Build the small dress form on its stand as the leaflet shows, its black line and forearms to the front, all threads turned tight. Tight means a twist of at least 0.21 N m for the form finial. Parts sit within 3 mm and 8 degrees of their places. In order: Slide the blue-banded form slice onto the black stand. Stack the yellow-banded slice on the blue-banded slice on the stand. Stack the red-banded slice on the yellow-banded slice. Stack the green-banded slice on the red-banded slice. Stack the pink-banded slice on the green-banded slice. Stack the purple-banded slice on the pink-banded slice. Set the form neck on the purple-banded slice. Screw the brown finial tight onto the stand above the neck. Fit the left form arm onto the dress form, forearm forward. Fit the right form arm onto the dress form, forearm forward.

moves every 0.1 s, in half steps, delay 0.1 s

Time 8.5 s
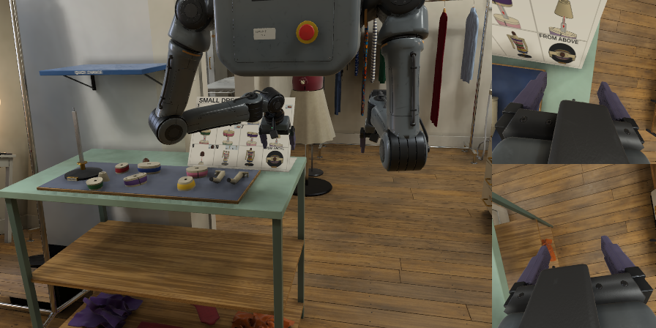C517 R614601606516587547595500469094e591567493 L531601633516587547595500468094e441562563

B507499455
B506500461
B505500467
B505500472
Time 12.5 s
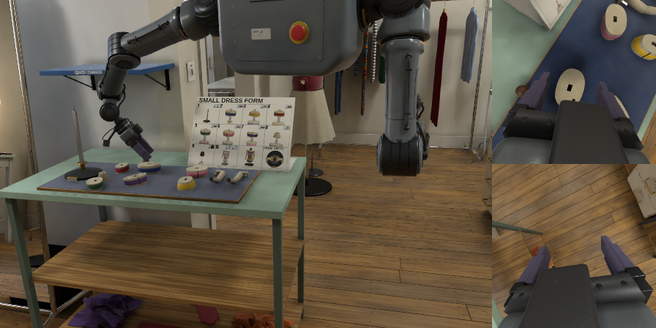C517 R632601591525587543587500450094e586567484 L404610647560580505509500400084e408509598

L469504502500512500500e511478536
L470508498500510500500e503480523
L475508494500510500500
L481506493498510500500
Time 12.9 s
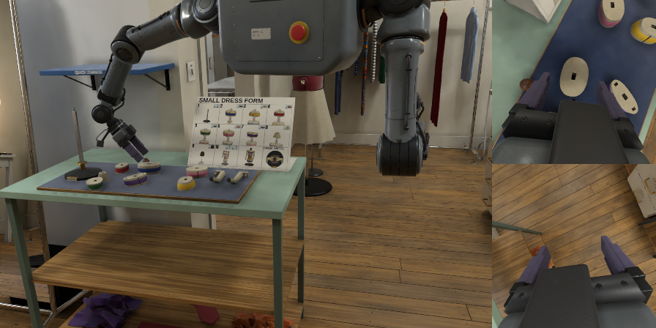C517 R632601591525587543587500450094e586567484 L398610647560580501501500400084e409505603

L488506498498506500500
L494504499
hold
hold
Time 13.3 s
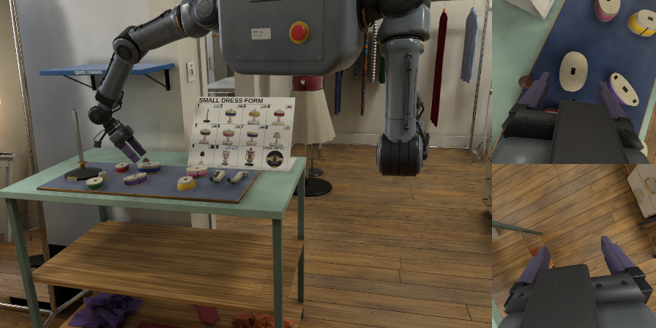C517 R632601591525587543587500450094e586567484 L396611647561580498497500400084e411505605

hold
L504508501
L510516499
L518526501502502500500
L524536501
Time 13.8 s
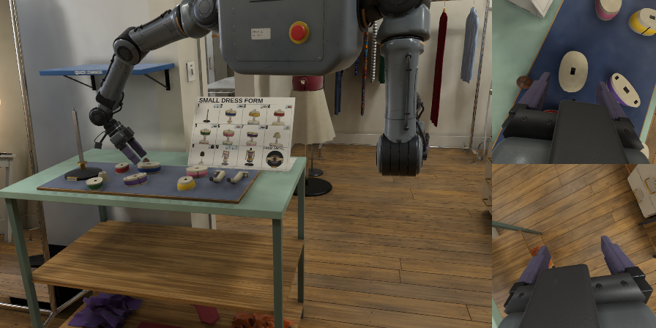C517 R632601591525587543587500450094e586567484 L397613647560580498498500400084e411506605

L528542500
L528538500500500500460
L520530499500500500460
L512518500500500500460
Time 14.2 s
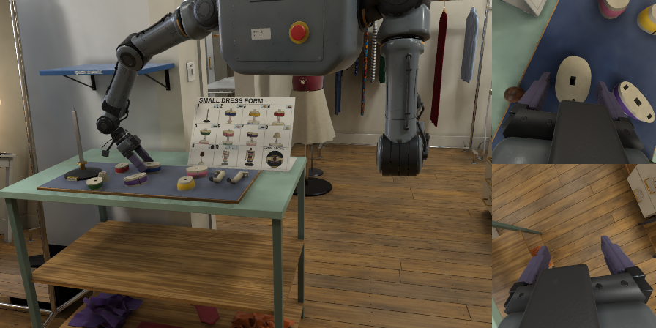C517 R632601591525587543587500450094e586567484 L403621647560580498496500400084e413511606

hold
L502502502500500502460
L500500500500500502490
L500500500500500500490
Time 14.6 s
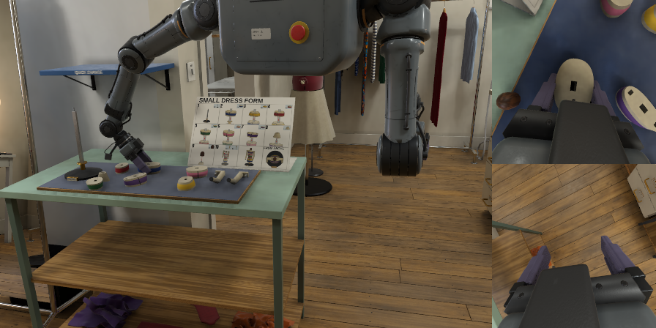C517 R632601591525587543587500450094e586567484 L405623647560580498496500400059e413513606

L500500500500500500490
hold
hold
hold
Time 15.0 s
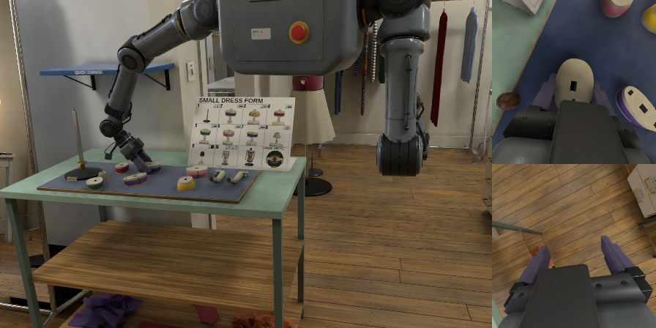C517 R632601591525587543587500450094e586567484 L405623647560580498496500400058e413513606

hold
L500484500500498500500
L504466499
L506462499500498500500
L512466500
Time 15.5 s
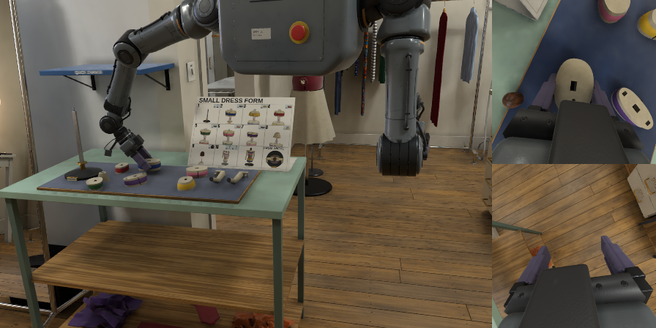C517 R632601591525587543587500450094e586567484 L405619647560580499498500400058e411508604

L516468500500498498500e484476486
L516468500e486484482
L522470499500496500500e486492474
L535476499500494500500e483504461
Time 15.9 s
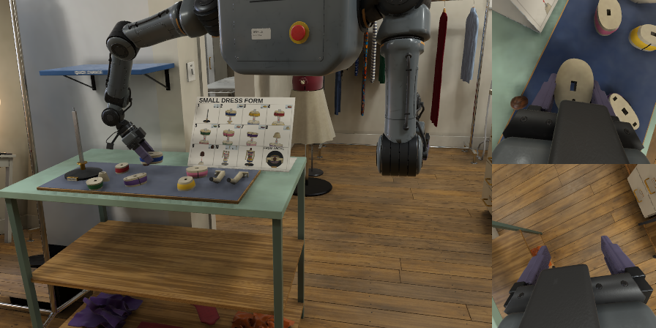C517 R632601591525587543587500450094e586567484 L409612646560580500499500400058e407502601

L545482498500494498500e485516453
L557484498500494498500e486530443
L569482498500492498500e487538434
L577482497500492498500e494544432
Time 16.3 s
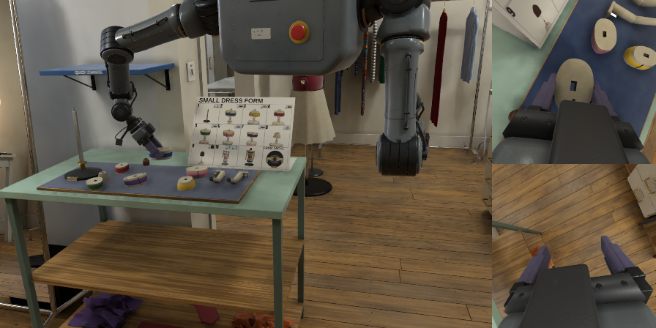C517 R632601591525587543587500450094e586567484 L420608645560580503504500400058e403505590

L585484496500492500500e499540437
L593486497500492500500
L600486494500492498500
L610488494500492498500
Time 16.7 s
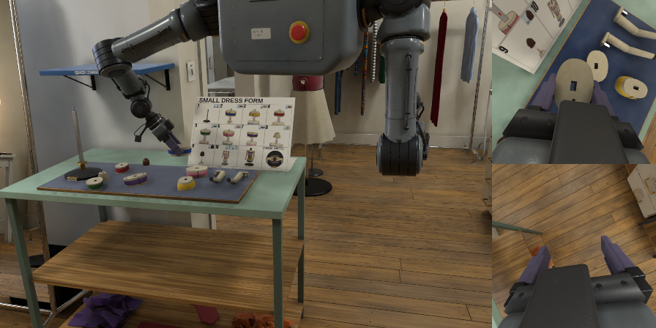C517 R632601591525587543587500450094e586567484 L439605644559580506511500401058e403514575

L618490493500492500500
L626490492500492498500
L633490491500492498500
L641490490500492500500
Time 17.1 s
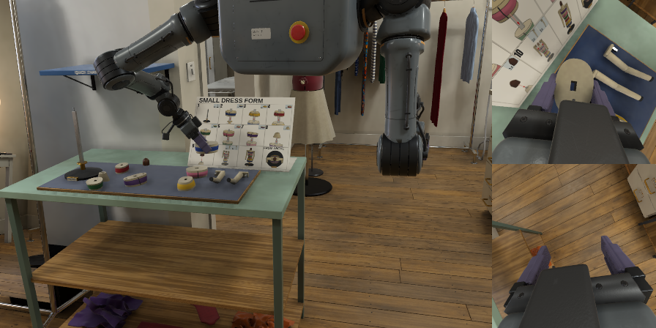C517 R632601591525587543587500450094e586567484 L470603641559580510518500402058e407524567

L647490489500492500500
L645492491500494498500e526540530
L633492491500494498500e527536540
L596494494e526532532
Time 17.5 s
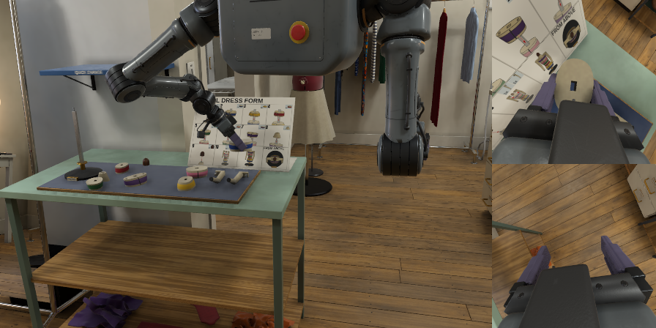C517 R632601591525587543587500450094e586567484 L498601639559580513523500403058e411531571

L559496494500498500500e519522519
L527500496
hold
hold
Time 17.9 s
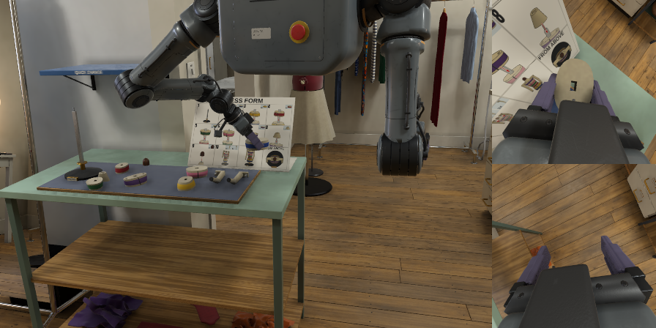C517 R632601591525587543587500450094e586567484 L510600637558580514524500403058e416537576

hold
B500500501
B497500509
B491499525
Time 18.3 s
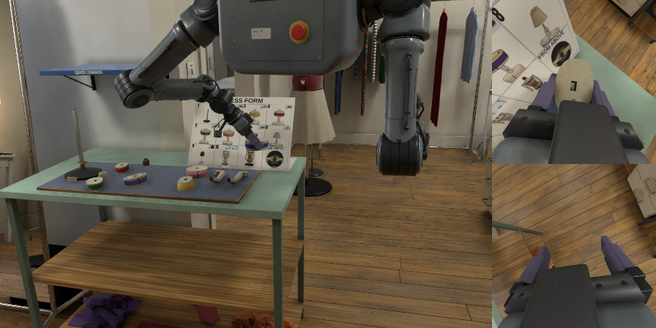C517 R631601592525587543587500451094e586567484 L508600637558580515525500403058e415537575

B485498541
B481498554
B478497562
B477497564
